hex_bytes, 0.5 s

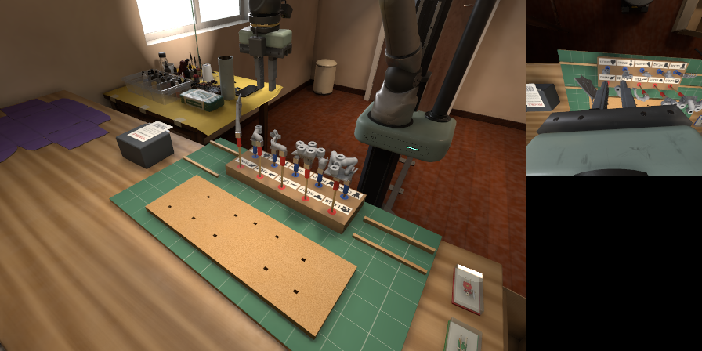R 8 236 672, 4 100 3, 87 -2 -50, 21. Base. Camera 491, 0 61 79, 100 0 0

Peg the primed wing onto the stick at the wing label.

5AF6558608167FE3C0CF1800800800
